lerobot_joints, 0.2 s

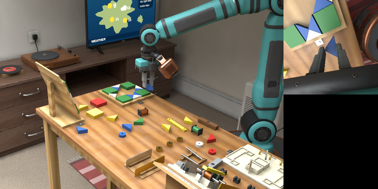R joints 33 -4 116 0 68 -119, 505 -290 84, 0 1 -100, -100 7 0, 25. Base. Camera 1343 897 702, -51 -75 -42, -83 55 3
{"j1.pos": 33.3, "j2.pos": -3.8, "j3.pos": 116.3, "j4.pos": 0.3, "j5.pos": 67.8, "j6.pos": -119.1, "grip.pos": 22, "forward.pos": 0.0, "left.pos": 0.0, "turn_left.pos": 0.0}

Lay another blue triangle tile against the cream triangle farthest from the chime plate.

{"j1.pos": 37.5, "j2.pos": 1.3, "j3.pos": 110.9, "j4.pos": -0.2, "j5.pos": 67.8, "j6.pos": -127.7, "grip.pos": 14, "forward.pos": 0.0, "left.pos": -0.1, "turn_left.pos": 0.0}
